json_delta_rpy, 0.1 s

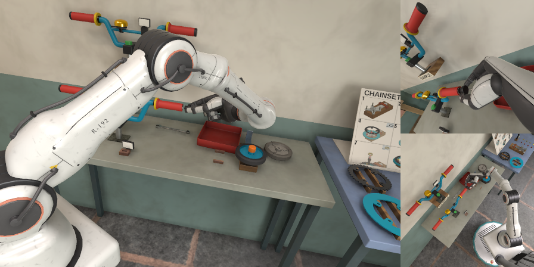R 696 65 971, -41 84 -35, 91 41 -9, 13, tips 22 41 176, 22 87 178, 9 64 89, -15 61 79, -31 60 72. Base. Camera -29 -403 1377, 74 42 -52, 54 -83 10

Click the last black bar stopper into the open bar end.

{"arm": {"position": {"x": -1.2, "y": 2.3, "z": -1.1}, "grip": 0.00}}
